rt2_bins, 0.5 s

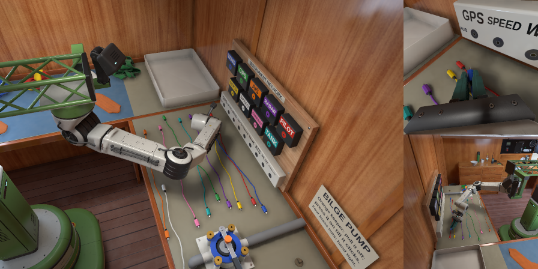R 941 177 851, 56 59 -58, 73 -69 0, 14. Base. Camera 453 -827 1865, 28 64 -71, 94 -34 5

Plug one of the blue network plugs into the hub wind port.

0 96 108 175 128 127 72 255 128 128 128
